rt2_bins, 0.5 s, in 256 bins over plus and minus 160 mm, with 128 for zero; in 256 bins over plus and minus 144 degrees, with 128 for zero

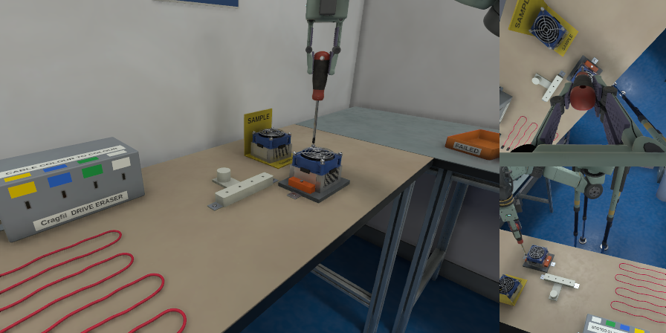R 751 -172 1076, 0 0 -100, -76 -65 1, 33. Base. Camera 314 400 1128, 71 -59 -40, -64 -77 1

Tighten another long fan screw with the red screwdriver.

0 128 129 128 128 128 185 205 128 128 128
